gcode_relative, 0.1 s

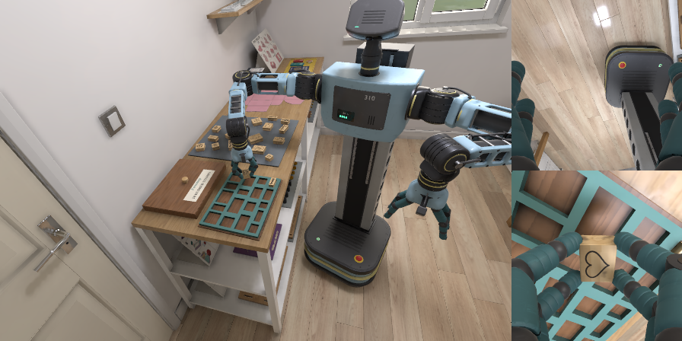R 419 -334 82, -1 0 -100, -75 66 1, 25, tips 19 -19 131, 19 22 131, -19 21 131, -19 -21 131. L 431 286 181, 0 0 -100, 0 -100 0, 112, tips 19 66 131, 19 -66 131, -19 -66 131, -19 66 131. Base. Camera 1006 268 777, -57 -52 -64, -60 79 -12

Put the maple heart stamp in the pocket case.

T1 G91 G1 X17.3 Y16.0 Z0.2 A-0.1 B0.0 C-3.0 S9.5
